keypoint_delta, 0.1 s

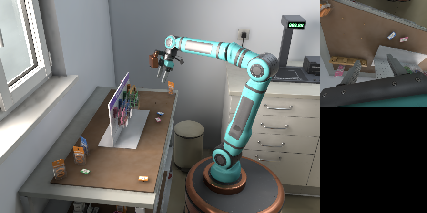R -4 747 1737, -34 93 -12, 35 0 -94, 70. Camera 1768, -1 48 88, 100 1 0

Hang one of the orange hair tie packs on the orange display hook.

R528526577493499479518498491
